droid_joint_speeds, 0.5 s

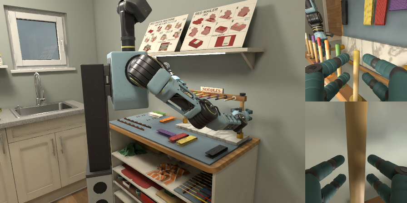R joints 49 5 -57 40 -6 23 -42, 703 47 1059, 69 72 0, -72 69 0, 36, tips 18 -26 131, 19 26 131, -19 26 131, -19 -26 131. L joints 3 54 19 108 96 -92 -49, 450 329 1150, 30 -64 -71, -32 63 -71, 20, tips 18 18 130, 19 -18 131, -19 -18 131, -19 18 131. Torso joints 841. Base. Camera -85 -911 1368, 25 95 -20, 96 -26 -2

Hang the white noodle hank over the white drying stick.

[-0.16, 0.27, 0.00, 0.46, 0.00, -0.15, 0.03, 0.68, 0.000, 0.000, 0.000, 0.000, 0.000, 0.000, 0.000, 0.000, 0.000, 0.000, 0.000, 0.000, -0.09, 0.08, 0.17, 0.07, -0.05, -0.07, 0.00, 0.62, 0.000, 0.025, 0.002, 0.000, -0.024, 0.000, 0.000, -0.026, 0.000, 0.000, 0.023, 0.001, 0.000, 0.000, 0.000, 0.000]
